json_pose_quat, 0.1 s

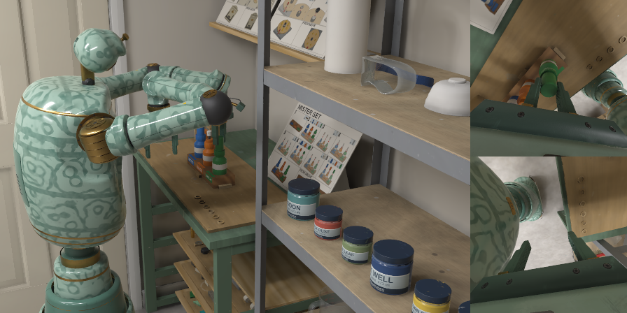R 267 -71 234, 1 -2 -100, 100 2 1, 74. L 526 136 176, 0 0 -100, -84 -54 0, 29. Base. Camera -136 -1805 873, 33 88 -35, 94 -35 0
{"right": {"position": [0.267, -0.071, 0.234], "rotation": [0.012, 0.698, 0.716, -0.004], "gripper": 0.074}, "left": {"position": [0.526, 0.136, 0.176], "rotation": [0.000, 0.878, -0.478, 0.002], "gripper": 0.029}, "base": [0.000, 0.000, 0.000]}

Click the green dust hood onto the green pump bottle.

{"right": {"position": [0.267, -0.070, 0.234]}, "left": {"position": [0.525, 0.137, 0.169], "gripper": 0.021}}
